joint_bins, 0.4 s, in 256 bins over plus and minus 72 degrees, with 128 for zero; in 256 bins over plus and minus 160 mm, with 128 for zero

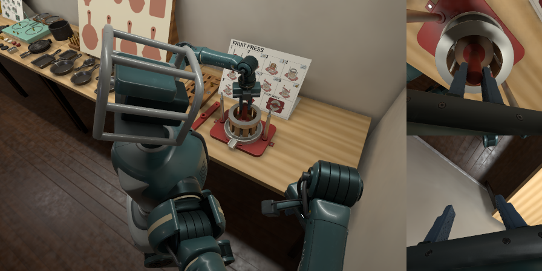R joints 156 70 -116 122 -52 109 -127, 288 -299 357, 1 1 -100, 0 100 1, 69. L joints 94 62 -88 114 -86 95 122, 413 271 173, 1 0 -100, 94 -34 0, 23. Torso joints 368. Base. Camera 78 -414 896, 12 63 -77, 96 -28 -8

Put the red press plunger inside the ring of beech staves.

128 128 128 128 128 128 128 159 123 128 126 129 123 123 128 0 128 128 128 128
